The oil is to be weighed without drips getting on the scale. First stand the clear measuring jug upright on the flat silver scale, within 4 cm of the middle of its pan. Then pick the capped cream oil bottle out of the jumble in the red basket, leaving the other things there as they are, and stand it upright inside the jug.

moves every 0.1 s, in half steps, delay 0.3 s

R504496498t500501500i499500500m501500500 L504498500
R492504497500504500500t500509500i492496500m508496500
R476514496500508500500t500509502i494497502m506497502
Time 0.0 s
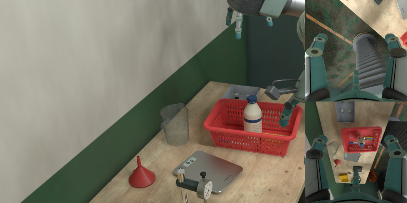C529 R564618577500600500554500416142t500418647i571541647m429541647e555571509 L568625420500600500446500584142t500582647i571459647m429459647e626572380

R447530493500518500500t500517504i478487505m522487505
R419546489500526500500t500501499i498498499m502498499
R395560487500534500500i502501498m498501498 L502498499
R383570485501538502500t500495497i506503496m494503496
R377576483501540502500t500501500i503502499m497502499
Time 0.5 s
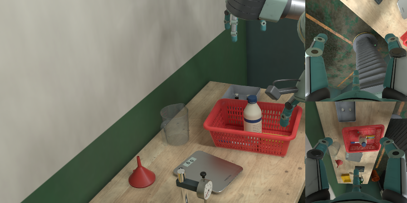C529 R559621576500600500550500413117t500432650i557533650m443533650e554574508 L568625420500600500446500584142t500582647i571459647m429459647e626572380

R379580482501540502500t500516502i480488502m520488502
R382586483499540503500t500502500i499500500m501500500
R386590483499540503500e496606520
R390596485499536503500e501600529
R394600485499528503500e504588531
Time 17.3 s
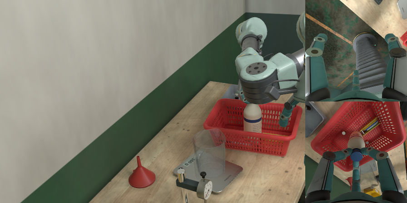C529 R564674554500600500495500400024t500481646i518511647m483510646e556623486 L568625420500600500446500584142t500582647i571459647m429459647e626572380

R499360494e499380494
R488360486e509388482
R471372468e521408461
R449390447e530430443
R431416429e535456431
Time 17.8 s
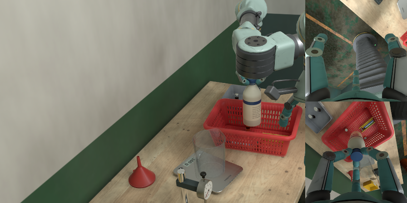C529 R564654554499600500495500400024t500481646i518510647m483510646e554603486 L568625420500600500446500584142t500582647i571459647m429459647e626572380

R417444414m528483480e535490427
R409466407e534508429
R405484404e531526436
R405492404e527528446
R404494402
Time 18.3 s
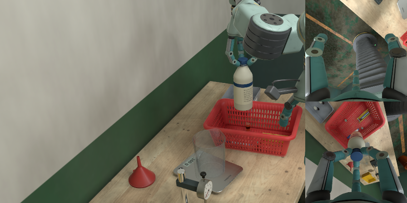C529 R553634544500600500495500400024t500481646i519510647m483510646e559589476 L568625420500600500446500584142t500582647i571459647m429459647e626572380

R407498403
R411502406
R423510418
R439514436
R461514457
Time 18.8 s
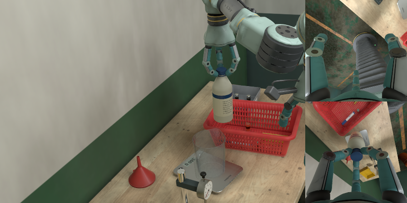C529 R534632525500600501495501400024t500481646i518510647m483510646e564594466 L568625420500600500446500584142t500582647i571459647m429459647e626572380

hold
R496500491
hold
hold
hold
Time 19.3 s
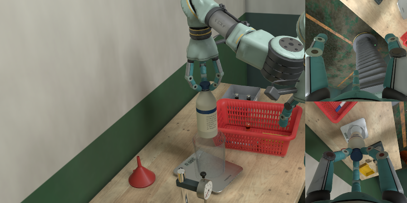C529 R521636513500600500495500400024t500481646i518510647m483510646e565600463 L568625420500600500446500584142t500582647i571459647m429459647e626572380

R503510501
R503530501
R504558500
R504580500502500499500
R504594500
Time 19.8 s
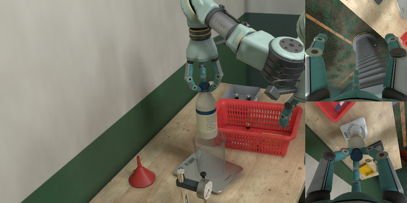C529 R521636512500600500495500400024t500481646i518510647m483510646e565601463 L568625420500600500446500584142t500582647i571459647m429459647e626572380

R504600500e509592504
R504598500e512586505
R504594500
R504580500
R504562498
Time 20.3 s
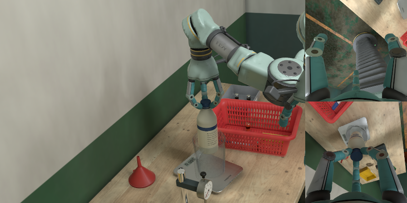C529 R521652513500600501495501400024t500481646i518510647m483510646e566616463 L568625420500600500446500584142t500582647i571459647m429459647e626572380

R504542498i468482477
R504526498
R504512500
hold
hold
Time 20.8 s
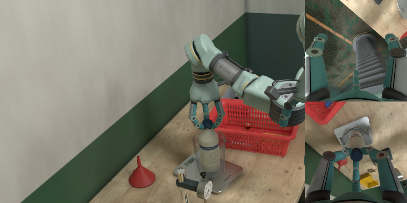C529 R521669513500600501495501400024t500481646i518510647m483510646e569629465 L568625420500600500446500584142t500582647i571459647m429459647e626572380

hold
hold
hold
R502500499
R502504499
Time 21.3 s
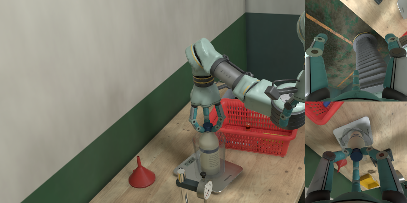C529 R521671513500600501495501400024t500481646i518510647m483510646e569632465 L568625420500600500446500584142t500582647i571459647m429459647e626572380

R504508498
R504494500
Rt501525486i469481477m529485480
hold
hold
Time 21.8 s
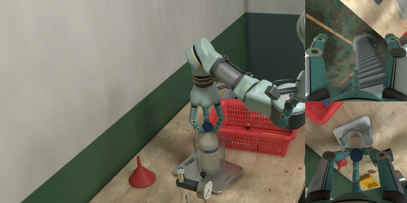C529 R521671513500600501495501400023t500481646i518510646m483510646e569632465 L568625420500600500446500584142t500582647i571459647m429459647e626572380

hold
hold
Rt500515493i480488488m519490490
R504494498t500503499i496498499m503498499
Rt500499500i501500500m499500500
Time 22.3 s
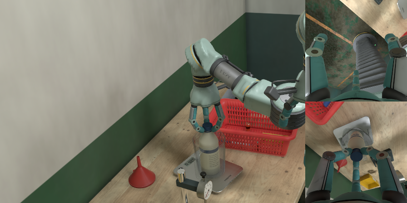C529 R521671513500600501495501400023t500481646i518510646m483510646e569632465 L568625420500600500446500584142t500582647i571459647m429459647e626572380

R502490499t500498500i502501500m498501500
R502478499t500497499i502501499m498501499
R504460500t500494499i504503499m495503499
R513434500t500485500i511507500m487508500
R527416500t500479500i517511500m481511500
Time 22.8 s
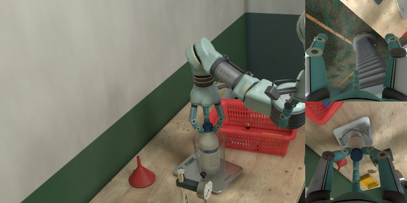C529 R521671513500600501495501400029t500478647i520511647m481511647e569631465 L568625420500600500446500584142t500582647i571459647m429459647e626572380

R552410501t500475500i522513500m478513500
R574416501t500475500i524514500m477513500
R580432500t500474500i524514500m476514500
R573450499t500474500i524514500m476514500
R549470500499500498500t500479500i520511499m481511500
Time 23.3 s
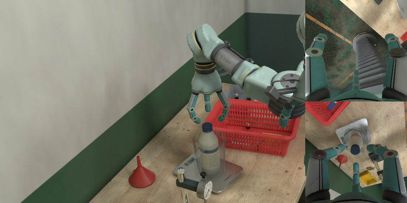C529 R524659513500600501495501400070t500456647i536521647m463522646e568620462 L568625420500600500446500584142t500582647i571459647m429459647e626572380

Rt500488500
Rt500494499
Rt500498500
hold
hold
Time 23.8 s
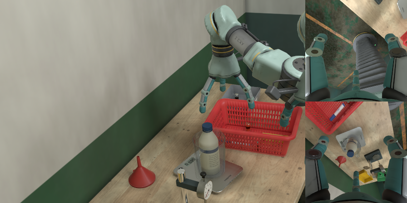C529 R536650513500600500495500400142t500420647i570540647m430540647e571610456 L568625420500600500446500584142t500582647i571459647m429459647e626572380

hold
R504496500
hold
hold
hold
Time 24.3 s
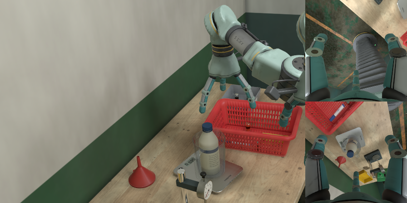C529 R536650513500600500495500400142t500417647i571541646m429541647e571609456 L568625420500600500446500584142t500582647i571459647m429459647e626572380

hold
hold
hold
hold
hold
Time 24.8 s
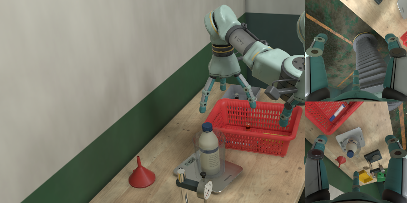C529 R536650513500600500495500400142t500418647i571541646m429541647e571609456 L568625420500600500446500584142t500582647i571459647m429459647e626572380

done
